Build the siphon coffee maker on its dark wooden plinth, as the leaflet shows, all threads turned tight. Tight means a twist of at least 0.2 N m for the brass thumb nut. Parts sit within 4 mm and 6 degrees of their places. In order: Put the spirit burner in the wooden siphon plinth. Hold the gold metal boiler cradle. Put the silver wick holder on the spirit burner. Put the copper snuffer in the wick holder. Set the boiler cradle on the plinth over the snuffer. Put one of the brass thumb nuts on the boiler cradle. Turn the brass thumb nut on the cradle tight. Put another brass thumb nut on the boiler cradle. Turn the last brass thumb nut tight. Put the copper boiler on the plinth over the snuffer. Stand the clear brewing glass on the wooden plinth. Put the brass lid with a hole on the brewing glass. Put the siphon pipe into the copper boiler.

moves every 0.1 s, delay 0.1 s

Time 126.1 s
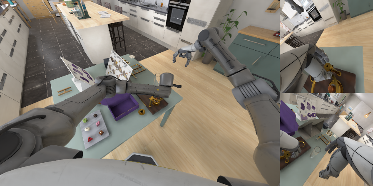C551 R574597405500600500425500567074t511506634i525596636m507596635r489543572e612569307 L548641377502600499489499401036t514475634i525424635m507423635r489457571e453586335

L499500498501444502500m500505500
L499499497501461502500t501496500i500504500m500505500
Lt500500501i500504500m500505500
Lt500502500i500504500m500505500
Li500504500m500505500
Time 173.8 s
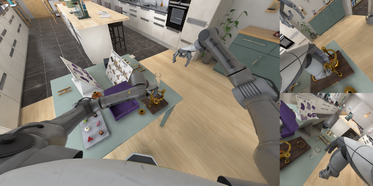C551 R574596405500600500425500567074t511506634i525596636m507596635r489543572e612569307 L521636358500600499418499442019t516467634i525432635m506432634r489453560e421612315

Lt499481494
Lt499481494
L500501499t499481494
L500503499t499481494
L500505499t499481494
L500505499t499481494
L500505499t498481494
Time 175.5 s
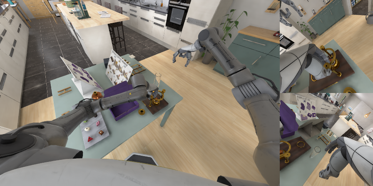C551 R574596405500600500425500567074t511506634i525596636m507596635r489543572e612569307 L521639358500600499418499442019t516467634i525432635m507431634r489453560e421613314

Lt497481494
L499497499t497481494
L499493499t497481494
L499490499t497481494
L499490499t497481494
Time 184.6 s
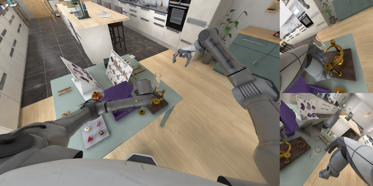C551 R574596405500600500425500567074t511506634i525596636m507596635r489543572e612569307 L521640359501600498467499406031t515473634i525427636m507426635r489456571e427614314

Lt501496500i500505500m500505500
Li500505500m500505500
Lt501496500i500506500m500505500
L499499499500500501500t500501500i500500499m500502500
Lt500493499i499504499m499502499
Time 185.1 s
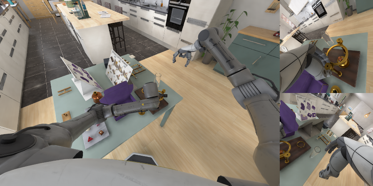C551 R574596405500600500425500567074t511506634i525596636m507596635r489543572e612569307 L521640359500600500488500401022t515470634i526432636m507433636r489456571e436619311

L499500498500510500500t501485496i499508497m499505497r500500497
L499500499500530500500t501485496
L499499499500546500500t501487496m500505498r500500497e456476518
L499499499499553499500t501485496i498509497m500506498r500500497
L499499499499554499500t501484496i498511497m500507498r500500497
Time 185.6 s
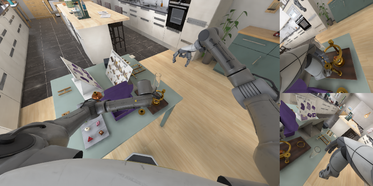C551 R574596405500600500425500567074t511506634i525596636m507596635r489543572e612569307 L521641359498600500444499417019t516468634i526432635m506433635r489456568e426613315

L500499499499554498500t501482495i498512497m500508497r500500497
L500499499499554498500t501481494i498513496m500509497r500499497
L499499499498553499500t501481494m500508497r500499497
L499499499498553499500t501481494r500499497e512456529
L499499499498553499500t501481494
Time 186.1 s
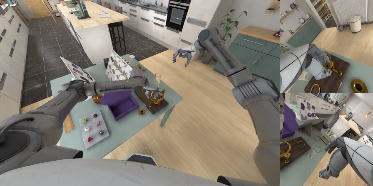C551 R574596405500600500425500567074t511506634i525596636m507596635r489543572e612569307 L521641359498600501400498501019t516468634i526432636m507434635r489455563e414590329

L499499498499554499500t501481494r500499498
L499498498499554500500t501481494
L499498498499554500500t501481494r500499499
L499499498499554501500t501481494
L498499498499553501500t500489497i499507498m500504498
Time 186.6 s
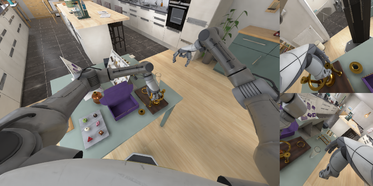C551 R574596405500600500425500567074t511506634i525596636m507596635r489543572e612569307 L521640358501600501445500584019t516468634i526432636m507434635r489454560e432578339

L498498498499553501500t500499500i500501500m500501500
L498498498500543501500t500501500i500499500m500499500
L498499498500523501500
L498499499501497501500t500500499i500499500m500499500
L498500499501470501500i500499500m500499500e478503501
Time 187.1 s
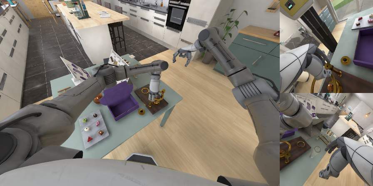C551 R574596405500600500425500567074t511506634i525596636m507596635r489543572e611569307 L520640358500600499510501599023t515470634i526431636m507432635r489454560e454574340

L498500499501453501500t500503500i500495500m500496500
L499499499500447500500t499507500i500492500m500491500r500502505
L499499499500445499500t499506501r500503507
L499499500500445499500t500502500i499497500r500502508e446511490
L499498500501446498500r500501506
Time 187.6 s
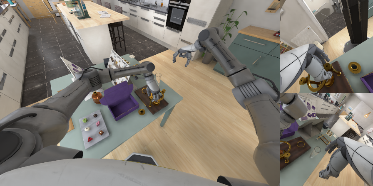C551 R574596405500600500425500567074t511506634i525596636m507596635r489543572e612569307 L521641358498600500432498573037t514477634i526423636m507424635r489456566e434578339

L499499499501446499500r500500504
L499499498501446498500
L500498498501446498500e475533477
L500498497501446498500
L500499497501445498500
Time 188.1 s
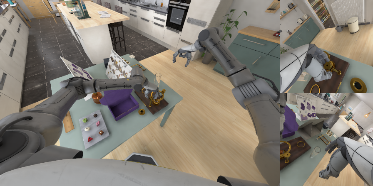C551 R574596405500600500425500567074t511506634i525596636m507596635r489543572e612569307 L520641359497600499401497484037t514475634i525423636m507423635r489457571e414586331

L501498498502446498500
L501499498502446499500
L501499499502446500500t500498501i500505500m500503500
L501499499502446501500t501496501i500506500m500505500
L501498498502455501500t501495500i500507500m500505500
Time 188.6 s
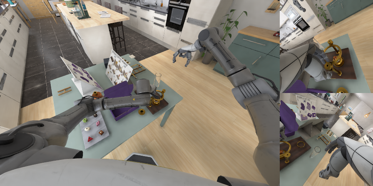C551 R574596405500600500425500567074t511506634i525596636m507596635r489543572e612569307 L520641359500600499458499409033t514474634i525426636m507425635r489457571e423610318

L501498497501476500500t501494500i500507500m500505500
L500499498501493500500t501494500i500507500m500505500
Li500502499m500505500
L498499499t500500499m500505500
L499499499500510500500t501495499i499506499m500501500
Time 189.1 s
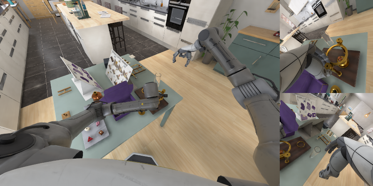C551 R574596405500600500425500567074t511506634i525596636m507596635r489543572e612569307 L521640358500600500488500401022t515469635i526431636m507432636r489457571e435616314

L499499499500530500500t501488497i499510498m500504498r500500499e469483512
L499499499500546500500t502481495i498513497m500507496r500500497
L498499499500553499500t502477493i498513496m500509496
L498499500499554499500t502478493r500500497
L499499500499554499500t502479493r500500497
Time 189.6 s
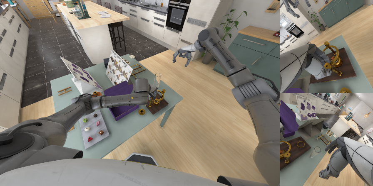C551 R574596405500600500425500567074t511506634i525596636m507596635r489543572e612569307 L521641358498600500428499430018t516467634i526433636m507433635r489456568e420607320

L499499499499554498500t502479493r500500497
L499498499498554498500t502479493r500499497
L499499500498553499500t502479493r500499497
L499499500499553499500t502479493r500499497e528468523
L499498499499553499500t502479493r500499497
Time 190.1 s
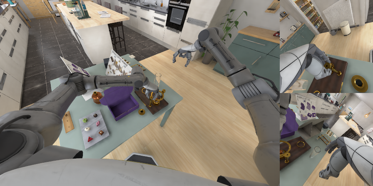C551 R574596405500600500425500567074t511506634i525596636m507596635r489543572e612569307 L521641358498600501402498520018t516467634i527433636m507433635r489455563e415582334

L500498499498553499500t502480494
L500498499498554500500t502480494m499510496r500499499
L500498498499554500500t502480494r500499499
L500498498500554500500t501489497i498507498m500505498
L500498498500554501500t500499500i500501500m501500500r500501500
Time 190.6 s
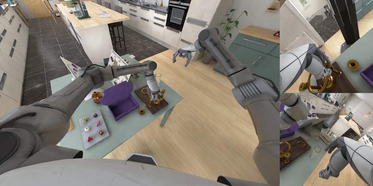C551 R574596405500600500425500567074t511506634i525596636m507596635r489543572e612569307 L521641358501600500462500592018t516467634i526433636m506433635r489454560e437575340

L500498498500544501500t500501500i500499500m501499500e550489499
L499498498500524501500m500499500
L499499498500498501500i500499500m500499500
L498499499500471501500t500500499i500499500m500498500
L498499499500453500500t500503500i500495500m500495500
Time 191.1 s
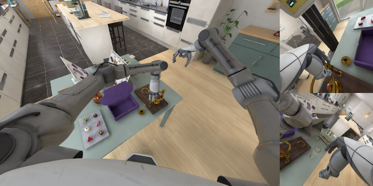C551 R574596405500600500425500567074t511506634i525596636m507596635r489543572e611569307 L521641358499600500500500600023t515470635i526431637m507431635r489455561e453572341

L498499499500447500500t499507499i499491499m500492500r500501505e449509498
L498499499501446499500t499508500m500494500r500501506
L499499499501446499500t499503500i500496499r500502507
L499499499500446499500r500501506
L498499500500446499500t500498500r500500504
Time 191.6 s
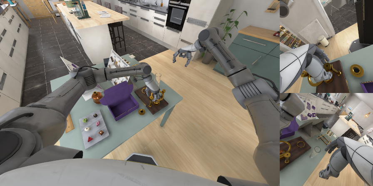C551 R574596405500600500425500567074t511506634i525596636m507596635r489543572e612569307 L521641358498600500418498558038t514477634i526423635m507423635r489457568e428576339

L498499499501447498500
L499499497501447498500
L500499497501447498500i499501500r500500501
L501499498502446499500
L501499498502446499500
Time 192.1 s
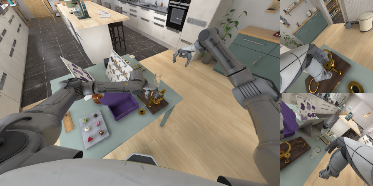C551 R574596405500600500425500567074t511506634i525596636m507596635r489543572e612569307 L520641359499600498406498465036t514475634i526423635m507423635r489457571e412587330

L501499498502446500500
L501499499502446500500t501497500i500502500m500503500
L500499499502446501500t501495500i500504500m500505500
L500499498502456501500t501495500i500504500m500505500
L500499498501476501500t501496500i500504500m500505500
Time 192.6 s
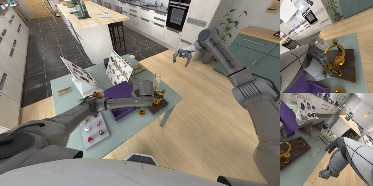C551 R574596405500600500425500567074t511506634i525596636m507596635r489543572e612569307 L520641359501600499476499403029t515472634i525427635m507427635r489457571e426610319

Lt501496500i500504500m500505500
Lt501496500i500504500m500505500
L499499499501500501500t500501500i500505500m500505500
Lt500499500i500501500m500501500
L499499499t501492498i500503499m500503498r500500499
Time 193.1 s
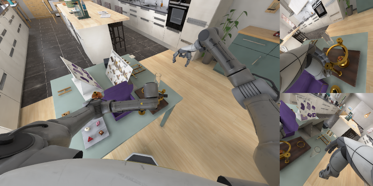C551 R574596405500600500425500567074t511506634i525596636m507596635r489543572e612569307 L521641359500600500488500401022t515470634i526431636m507433636r489457571e433613317

L499499499500511500500t502483496i499506498m500506497r500500497
L499499499500532500500t502478493i499509497m499509496e468482511
L499499500500550499500t502480493r500500497
L499499500499557499500t502480493i499509497m500510496r500500497
L499499500499557499500t502480494i498509497r500500497
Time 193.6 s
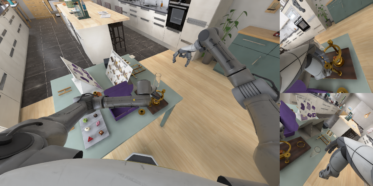C551 R574596405500600500425500567074t511506634i525596636m507596635r489543572e612569308 L521641359498600500441499419018t516467634i526432635m506434635r489457568e422607321

L500499499499557499500t502481494i498510497r500500497
L500499499498557499500t502480494r500499497
L499499499498554499500t502480494r500499497
L499499499498552499500t502480494r500499497
L499498499499553499500t502480494
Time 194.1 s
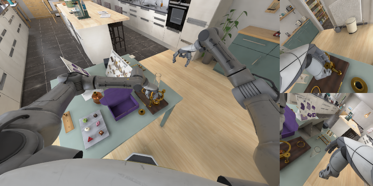C551 R574597405500600500425500567074t511506634i525596636m507596635r489543572e612569307 L521641359498600501400498508019t516467634i526432635m507433635r489456563e413580334

L499498499498555499500t502481494r500499498
L499498498498556499500t501481494
L500498498498557500500t501481494r500498499
L499498497499558501500t501481494
L499498497499558501500t501487496i499507498m499508497
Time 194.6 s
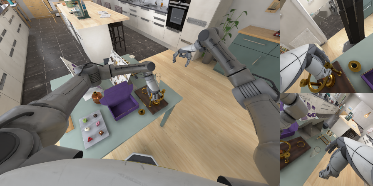C551 R574597405500600500425500567074t511506634i525596636m507596635r489543572e612569307 L521641358500600500453500588019t516467634i526432635m507433635r489454560e435573341

L499498497500557501500t500496499i500502499m500502499r500501500
L498498497500552501500t500500499i500499500m500499500e553491496
L499498498500532501500t500499500
L499499498500507501500t500499500i500498500m500499500
L499500498501476501500t500499500m500499500
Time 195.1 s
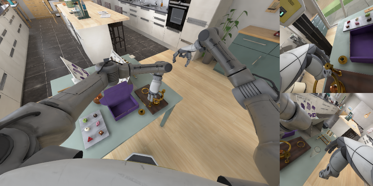C551 R574596405500600500425500567074t511506634i525596636m507596635r489543572e611569307 L521641358500600499531501595023t515470634i526430635m507432636r489454560e459569340

L498500499501454501500t500502499i500496500m500496500e466507503
L498499500500445500500t499506499i500493500m500492500r500501504
L498498500500443499500t499507500i500495501m500493500r500502506e445508500
L498498499500442499500t499504500i500497500r500502508
L498499499500442499500r500501506
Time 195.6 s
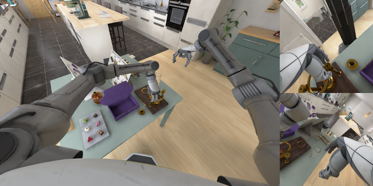C551 R574596405500600500425500567074t511506634i525596636m507596635r489543572e612569307 L521641358498600500449499586036t514476634i526424636m507424636r489456565e441572341

L498499499500443499500t500499500r500500504
L499499499501445499500r500500503
L500499497501446498500e464533478
L500499497501446497500e475558468
L499499498501444498500
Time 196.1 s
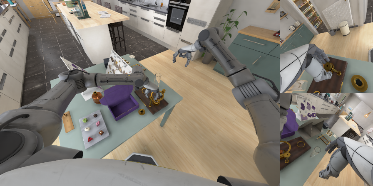C551 R574596405500600500425500567074t511506634i525596636m507596635r489543572e612569307 L521641358498600499400498502036t514475634i526423635m507423636r489457571e415578335

L500498498502443499500
L501499498502442500500
L501499499502442500500i500501500m500502500
L501499499502442500500t501496500i500504500m500505500
L500499499502445501500m500505500
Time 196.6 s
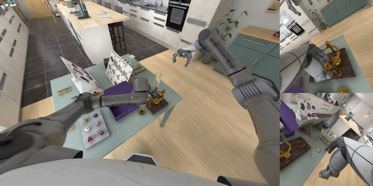C551 R574596405500600500425500567074t511506634i525596636m507596635r489543572e612569307 L521640359500600498447499415035t514475634i526424635m507425636r489457571e420606320

L500499497502463501500t501496500i500504500m500506499
Lt500497500i500504500m500506499
L499499499501497501500t500497500i500504500m500505500
Lt500497500i500504500m500499500
L499499499500502500500t501497500i500504500
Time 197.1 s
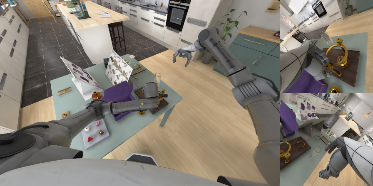C551 R574596405500600500425500567074t511506634i525596636m507596635r489543572e612569307 L521641358500600499488499401023t515470634i526431635m507432636r489457571e434615315

L499499499500521500500t500501500i500505500
L499499500500543500500t500495499i499502499m500504499r500500499
L498499500500554500500t501488497i498504498m500508498r500500497e452466520
L498499500500557499500t502480494i498507497m500510497
L498498499499558498500t502480494r500500497
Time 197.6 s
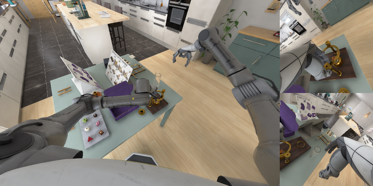C551 R574596405500600500425500567074t511506634i525596636m507596635r489543572e612569307 L521641358498600500433499426020t515468634i525433635m507433635r489457569e421607320

L499498500498558498500t502481494i499508498r500500497
L499498500498556499500t501482495m499509497r500500497
L499498500499554499500t501482495r500500497e513452528
L499498501499555499500t501482494r500499497
L500498500498557499500t501482494i499509497r500499497
